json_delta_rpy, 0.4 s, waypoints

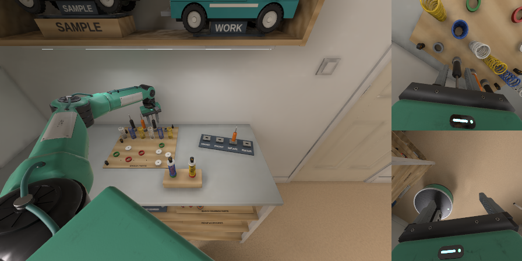R 413 -428 145, 0 0 -100, 0 -100 0, 110. L 622 649 81, 0 0 -100, -87 49 0, 40. Base. Head 31 41. Camera 127 43 660, 64 38 -66, 51 -86 0

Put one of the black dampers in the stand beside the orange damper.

{"right": {"position": {"x": -0.1, "y": 0.0, "z": 0.0}}, "left": {"position": {"x": 0.0, "y": -0.2, "z": -2.0}, "grip": 0.00}, "base": {"forward": 0.0, "left": -0.1, "turn_left": 0.0}, "head": {"pan": -0.2, "tilt": 0.0}}
